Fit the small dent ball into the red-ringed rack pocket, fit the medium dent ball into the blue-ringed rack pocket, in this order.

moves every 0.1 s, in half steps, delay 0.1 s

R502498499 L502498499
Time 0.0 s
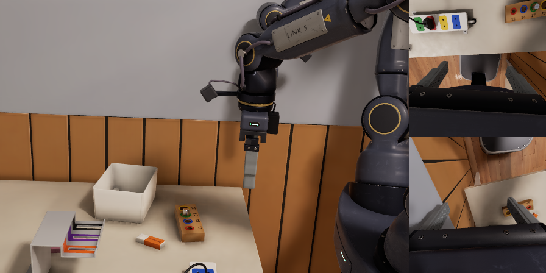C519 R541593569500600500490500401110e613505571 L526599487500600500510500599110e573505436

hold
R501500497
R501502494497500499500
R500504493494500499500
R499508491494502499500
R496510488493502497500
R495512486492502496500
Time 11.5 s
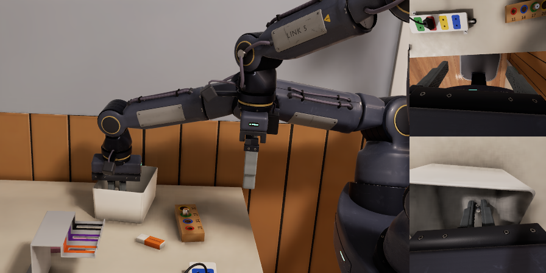C519 R455648547500599513400500496011e529569524 L526599487500600500510500599110e573505436

R502498499
hold
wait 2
R506478501498502501500
R508454502497506499500
R512430499496510501500
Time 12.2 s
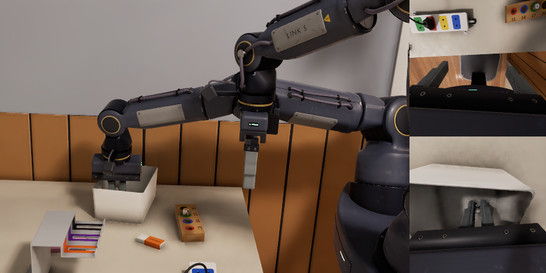C519 R455647547500599513400500496010e529568524 L526599487500600500510500599110e573505436

R514418500496512501500
R518408497493514500500
R523412491486518500500
R540438477468526503500e528432505
R553470461451532507500e538422505
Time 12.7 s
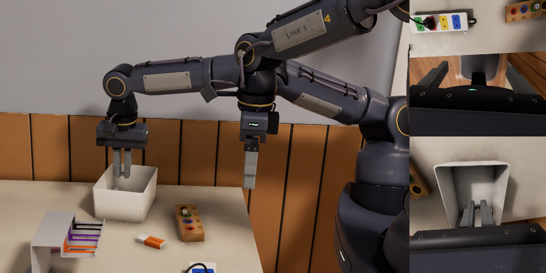C519 R458627546500600506400499508010e534554524 L526599487500600500510500599110e573505436

R560494453443536513500e544416514
R563504451441536517500e547418526
R563510451443536520500
R563510451446536523500
R563510451446536528500
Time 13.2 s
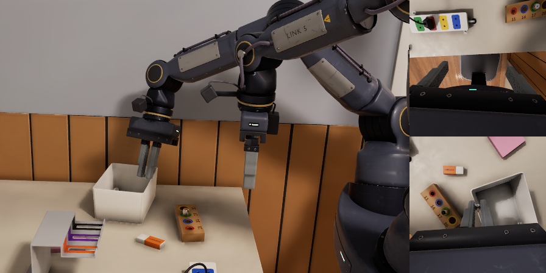C519 R473624534482590461408499539010e546532529 L526599487500600500510500599110e573505436

R565512453447536529500
R564514455450534533500e516482596
R561516455455532534500e497508597
R556526458462530533500e467540569
R551536465468526532500e439570528
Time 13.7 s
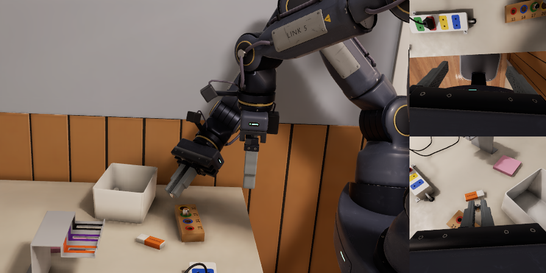C519 R489628522445556438425500566010e552524551 L526599487500600500510500599110e573505436

R539538475478520525500
R529534482485514517500
R516520489492508510500
R507508495496502505500
hold
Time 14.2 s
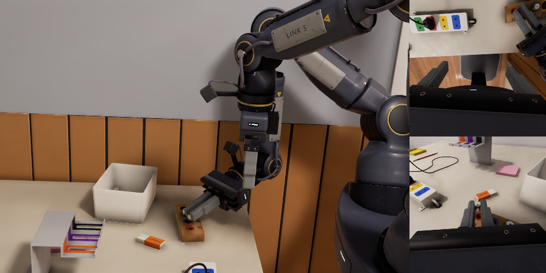C519 R498636516426532440437500578010e539540554 L526599487500600500510500599110e573505436

hold
R502506499
R499516498
R499520498
R500518500
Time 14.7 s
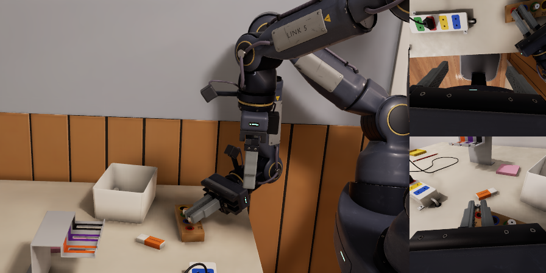C519 R498638515426531440437500577010e538542554 L526599487500600500510500599110e573505436

R503512501
R503508501
hold
hold
hold
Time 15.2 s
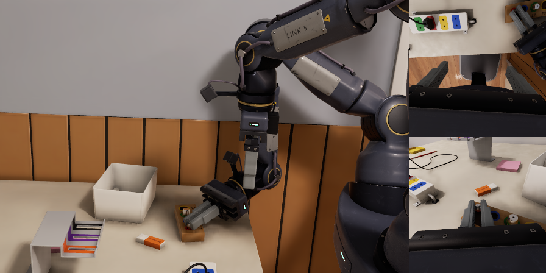C519 R498642515426531440437500577010e536546554 L526599487500600500510500599110e573505436

R503498501500500500507
hold
hold
hold
R502496499
R502490499
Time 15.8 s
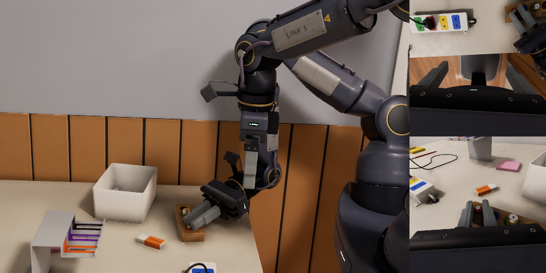C519 R498642515426531440437500577017e536545554 L526599487500600500510500599110e573505436

R502482499501500502509
R502474499
R502476499
R502484499
hold
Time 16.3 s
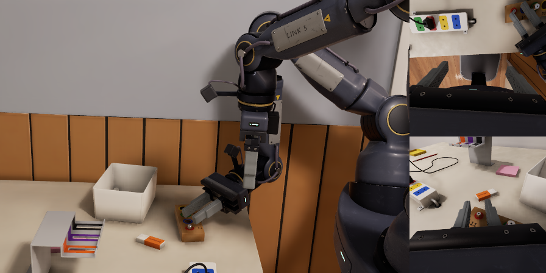C519 R498637515426531440437499578026e539541554 L526599487500600500510500599110e573505436

hold
hold
R492476510511496488500
R483456521523492477500
R476446529531488471500
R474454533533488470500
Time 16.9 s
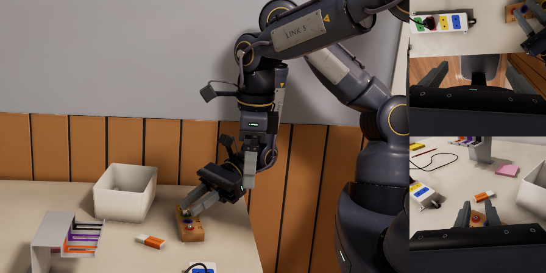C519 R496632517431541441434499575026e546530554 L526599487500600500510500599110e573505436

R471454539534488472500e572438491
R468470544535486473500e538466464
R461482549538484474500e508488434
R458494551538482474500e482508422
R452500560542476473500e462530424
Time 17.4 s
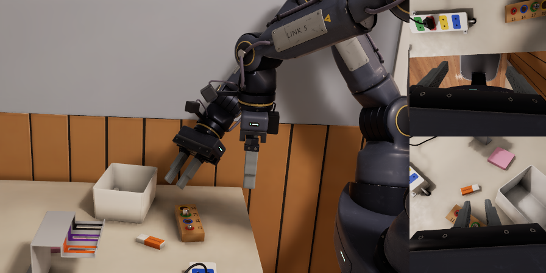C519 R487623528452573451424495565026e560517548 L526599487500600500510500599110e573505436

R442506577551472472500e443552428
R439508584555468474500
R435506584552466481500
R435508584546464490500
R433508586541460496500
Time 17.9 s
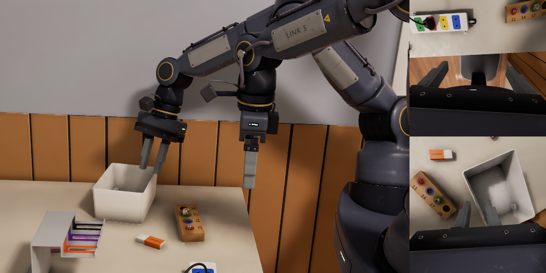C519 R472624547481596480409490540026e547530532 L525599487500600500510500599110e573505436

R442506574532464500500
R455504558523472501500
R474500533514484503500
hold
hold
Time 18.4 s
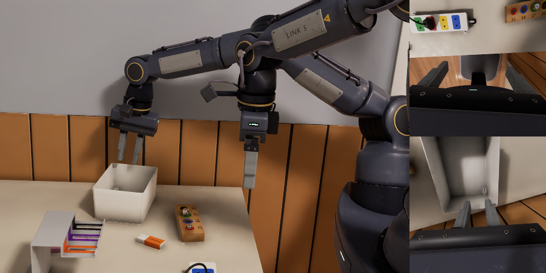C519 R458626564485599501402485510026e536544536 L526599487500600500510500599110e573505436

R502498499
R502500499
R500516500
R497532499
R494550502
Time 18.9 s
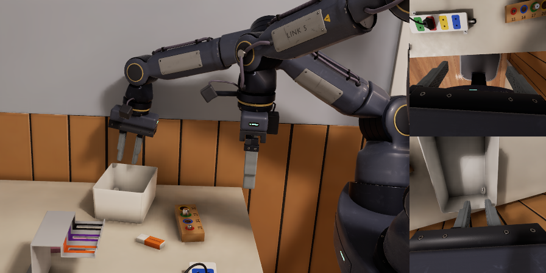C519 R458627564485599502402485510026e536544536 L526599487500600500510500599110e573505436

R493558500
R492562498
R493558500
R494548502
R497530499
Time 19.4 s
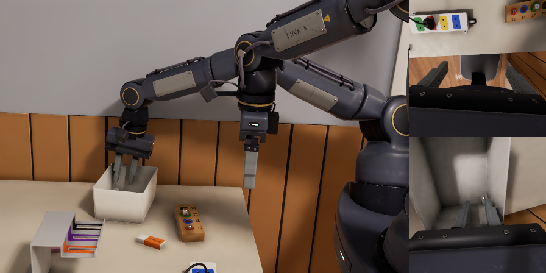C519 R455642564485599502402485510026e532553537 L526599487500600500510500599110e573505436

R499516498
R502508499
R502506499
R502504499500502500500
hold
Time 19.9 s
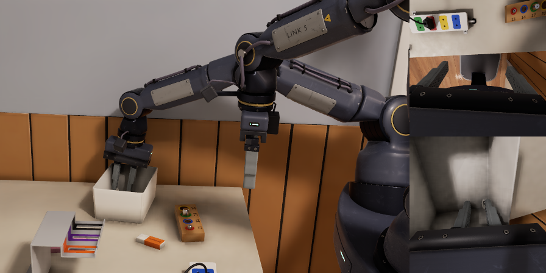C519 R454646564484599502402484510026e531556537 L526599487500600500510500599110e573505436

hold
R504504499
R507504500
R516504499
R525504497
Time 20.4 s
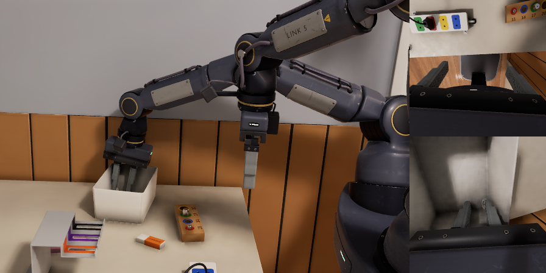C519 R454646564484599502402484511026e531556537 L526599487500600500510500599110e573505436

R532504497e509484484
R532500497
R525492497
R510482498502500496500
R493484500509500489500
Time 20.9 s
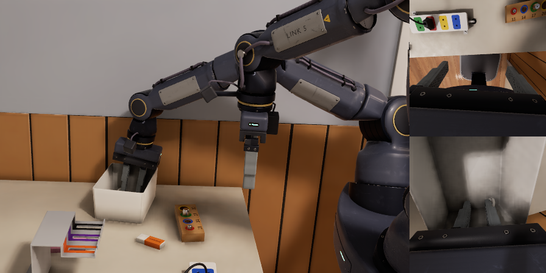C519 R461646564484599502402484511026e533551534 L526599487500600500510500599110e573505436

R483492500519502482500
R477496502524502476500
R478496500526502477500
R490498500515502487500
R499498498
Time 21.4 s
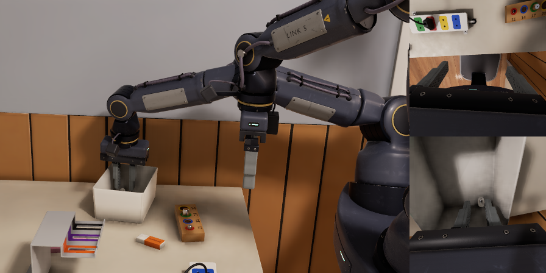C519 R456644564500598517401498511026e529564532 L525599487500600500510500599110e573505436

R503496501500500500500
hold
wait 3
R503500501
hold
hold
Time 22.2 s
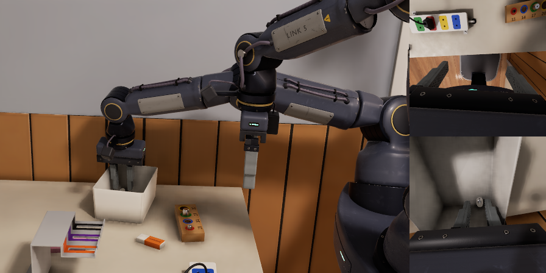C519 R456644564502598520401500511026e528566533 L526599487500600500510500599110e573505436

R503498498
hold
hold
R503502501
R503506501
R503512501
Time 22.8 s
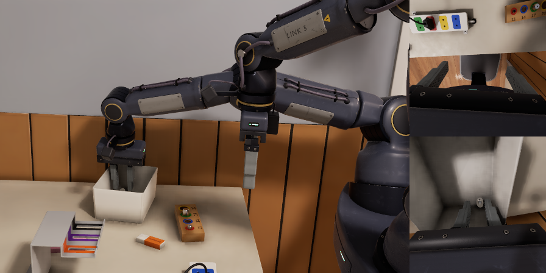C519 R456644563502598520401500511026e528566532 L526599487500600500510500599110e573505436

R503514501500502500500
R502514499
R502512499
hold
R503502501
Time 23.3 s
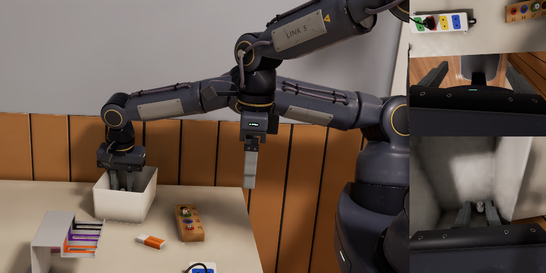C519 R456648563502598520401500512026e528568533 L526599487500600500510500599110e573505436

R503500501500500500497
hold
hold
R502498499500500500497
R502498499500500500497
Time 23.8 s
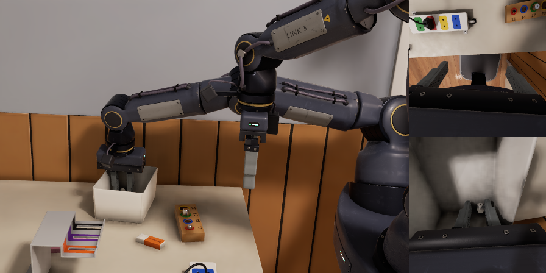C519 R456648564502598520401500512023e528569533 L526599487500600500510500599110e573505436

hold
R503498501500502500497
hold
R503498501501500502497
hold
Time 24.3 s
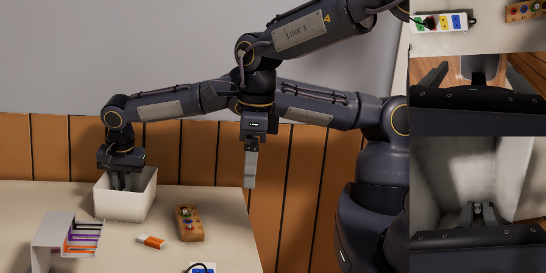C519 R456648563503598520401500513017e528569533 L526599487500600500510500599110e573505436

R502496499500500500497
R502498499
R503500501500500500497
R503498501500500500497
R503498501500500500497
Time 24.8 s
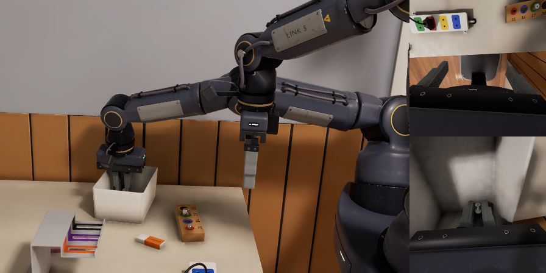C519 R456648563502598520401500512013e528569533 L526599487500600500510500599110e573505436

R503498501500500500497
R503498501500500500497
R502498499500500500497
R503486498498502501497
R504466495498504501497
R504438492497508502497
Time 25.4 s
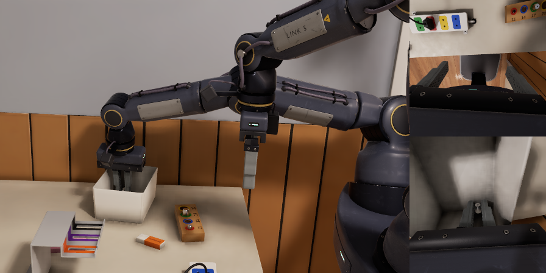C519 R456647563503598519401500513013e528568533 L526599487500600500510500599110e573505436

R506418488496512501497
R510406483491518501497
R513406476485522503497
R526428467471528508497
R544466458457534515497e539412497
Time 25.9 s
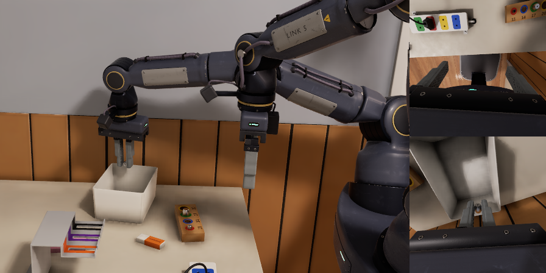C519 R458625559502599510404499528013e531556533 L526599487500600500510500599110e573505436

R556492447446538523497e553400500
R562504442443540527500
R560508443447538532500
R562510445449538535500
R559510452455536534500
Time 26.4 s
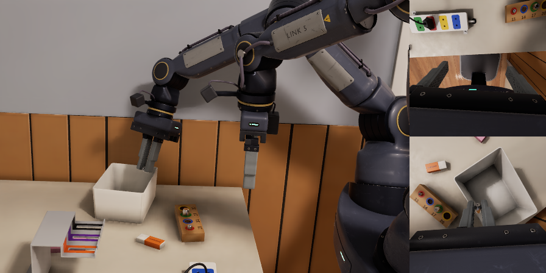C519 R472624545474590466420499560013e546531536 L526599487500600500510500599110e573505436

R552510459462532533500
R546508461468530532500e538478600
R542506466473524528500e526496597
R540506470477520526500e509508572
R535508470481520525500e489516530
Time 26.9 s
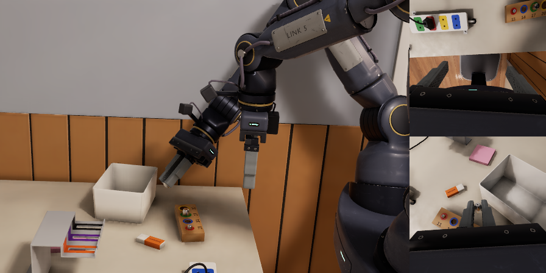C519 R484627534440565453439500579013e558520559 L526599487500600500510500599110e573505436

R533510470482520527500e472524495
R536524465481524533500
R541536464481526535500
R538538471486522532500
R529532482492516523500
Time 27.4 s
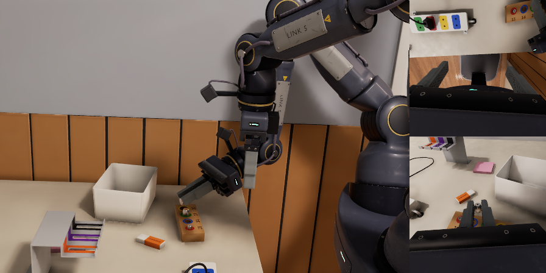C519 R494634525417539459456501590013e548530558 L526599487500600500510500599110e573505436

R515516490495508511500
R507506495498502504500
hold
hold
hold
R502498499
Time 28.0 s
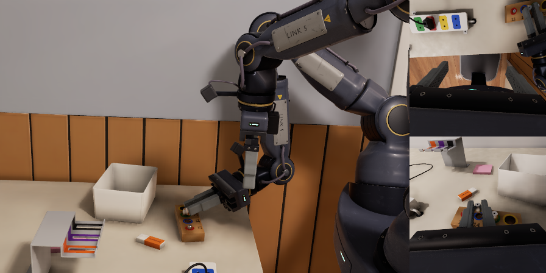C519 R497637524413531462460500592013e539541556 L526599487500600500510500599110e573505436

R502502499500500500497
R501512497500500500497
R501518497500500500497
R502520499500500500497
R502516499500500500497
R502510499500500500497
